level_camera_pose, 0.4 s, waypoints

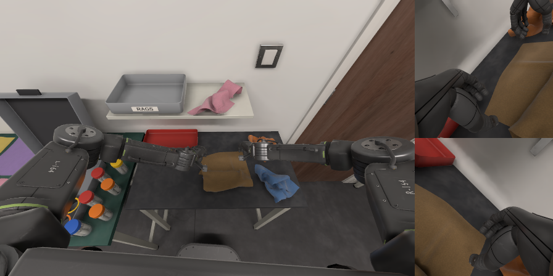R 174 652 416, -6 100 1, -15 -1 99, 38, tips 12 14 104, 18 65 105, 3 65 105, -10 65 102, -24 67 92. L -24 640 383, 11 99 6, -34 10 -94, 36, tips 12 -15 104, 18 -64 105, 3 -64 105, -11 -64 102, -23 -66 92. Base. Camera 707, 0 78 63, 100 0 0
R544663354494600501485499599038t500500500i500500500m500500500r500500500l500500500 L494660346511599506466510406036t500500500i500500500m500500500r500500500l500500500 B500500500

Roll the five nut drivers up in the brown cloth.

R541666359495600500485499599039t500499500l500499500 L498663351507600505496505400040t500502500i500498500m500498500r500498500l500498500
